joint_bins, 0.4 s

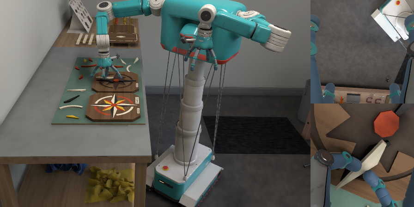R joints 47 71 -65 106 79 -73 15, 402 -363 45, -3 4 -100, 87 49 0, 8, tips 0 -11 112, 85 0 116, 0 11 112, -86 0 117. L joints 79 58 -54 113 -81 103 -18, 405 207 293, 0 0 -100, 0 -100 0, 126, tips 0 73 123, 73 0 123, 0 -73 123, -73 0 123. Torso joints 540. Base. Camera 1548 732 793, -73 -47 -50, -57 82 5

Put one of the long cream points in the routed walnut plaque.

121 135 134 142 125 129 186 0 128 128 128 130 128 127 128 128 128 128 128 128 128 128 128 128 128 128 128 255 128 128 128 128 128 128 128 128 128 128 128 128 128 128 128 128
